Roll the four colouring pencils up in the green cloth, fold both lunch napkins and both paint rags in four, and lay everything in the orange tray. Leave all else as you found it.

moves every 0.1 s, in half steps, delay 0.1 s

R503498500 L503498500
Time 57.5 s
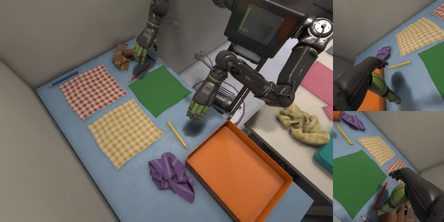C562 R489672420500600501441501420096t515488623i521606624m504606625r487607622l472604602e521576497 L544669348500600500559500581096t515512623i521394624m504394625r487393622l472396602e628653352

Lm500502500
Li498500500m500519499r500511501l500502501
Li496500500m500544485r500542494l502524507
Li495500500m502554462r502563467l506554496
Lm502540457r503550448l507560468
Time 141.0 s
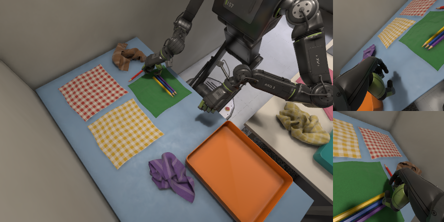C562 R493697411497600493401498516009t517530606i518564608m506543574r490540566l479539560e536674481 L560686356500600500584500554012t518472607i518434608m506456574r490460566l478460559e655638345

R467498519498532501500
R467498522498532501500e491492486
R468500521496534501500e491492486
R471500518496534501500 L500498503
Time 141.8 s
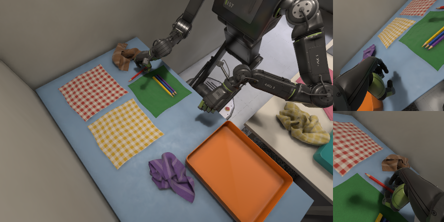C562 R480697418493599491421500562009t517530606i518564608m506543574r490540566l479539560e535672473 L560686356500600500584500554012t518472607i518434608m506456574r490460566l478460559e655638345

R486508511
R489514512500500500500
R494518508
R495520504
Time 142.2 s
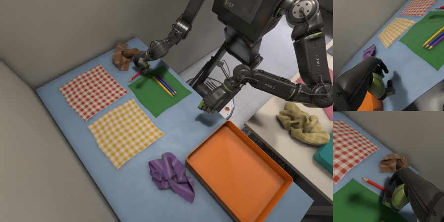C562 R477699420492599491425500567009t517530606i518564608m506543574r490540566l479539560e534672473 L560686356500600500584500554012t518472607i518434608m506456574r490460566l478460559e655638345

R500520503
R501516502
R501510502
hold
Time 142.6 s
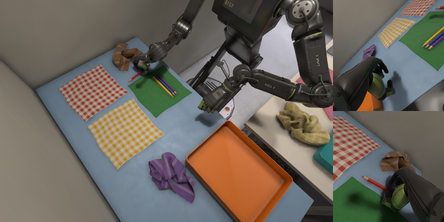C562 R477704420492599491425500567009t517530606i518564608m506543574r490540566l479539560e535672474 L560686356500600500584500554012t518472607i518434608m506456574r490460566l478460559e655638345

hold
hold
R500502500
R500506500
R500508503
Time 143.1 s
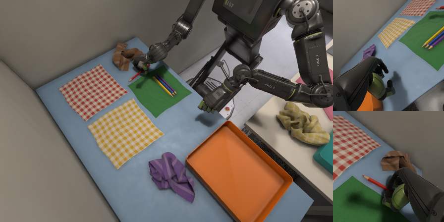C562 R477705420492599491425500566009t517530606i518564608m506543574r490540566l479539560e536672474 L560686356500600500584500554012t518472607i518434608m506456574r490460566l478460559e655638345

R500508503
R500508503
R501506502
R501508502
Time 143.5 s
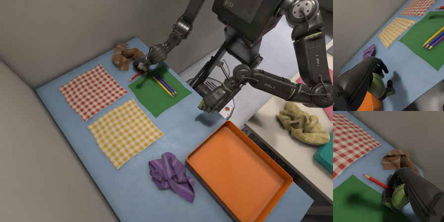C562 R477707420492599491425500566009t517530606i518564608m506543574r490540566l479539560e536673474 L560686356500600500584500554012t518472607i518434608m506456574r490460566l478460559e655638345

R501508502
hold
hold
R500502503
R500504503
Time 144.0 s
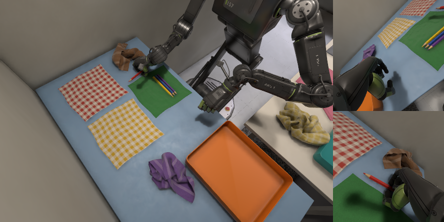C562 R477709420492599491425500566009t517530606i518564608m506543574r490540566l479539560e536673474 L560686356500600500584500554012t518472607i518434608m506456574r490460566l478460559e655638345

hold
hold
Rt500505500i500495500
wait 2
Ri500496501
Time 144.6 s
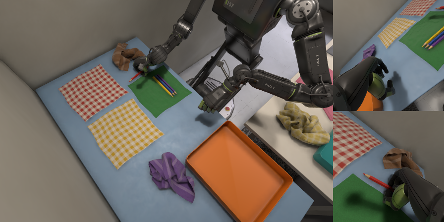C562 R477709420492599491425500566003t517534606i518560607m506543574r490540566l479539560e536673474 L560686356500600500584500554012t518472607i518434608m506456574r490460566l478460559e655638345

Ri500496501
Rt500497500i500499500
Rt500500499i500499499m500500499r500500498l500500499
Rt500502499i500498499m500500497r500500497l500500497
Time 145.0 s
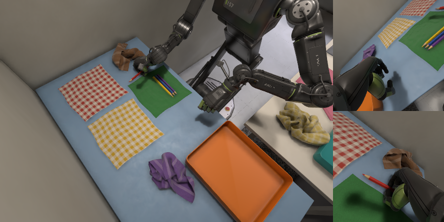C562 R477709420492599491425500567003t517533606i518558607m506543574r490540566l479539560e536673474 L560686356500600500584500554012t518472607i518434608m506456574r490460566l478460559e655638345

Rt500503499
Rt500503499i500497499m500500497r500500497l501500497
Rm500500497r500500497
Rm500500497l501501498
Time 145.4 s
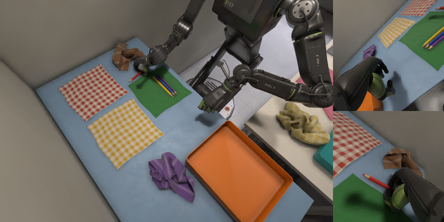C562 R477709420492599491425500567001t517535605i518558607m506544570r491540562l479539556e536673474 L560686356500600500584500554012t518472607i518434608m506456574r490460566l478460559e655638345

Rm500500497r500500497l500500498
Rm500500497l500500498
Rm500500497r499501498l500501498
R501500502
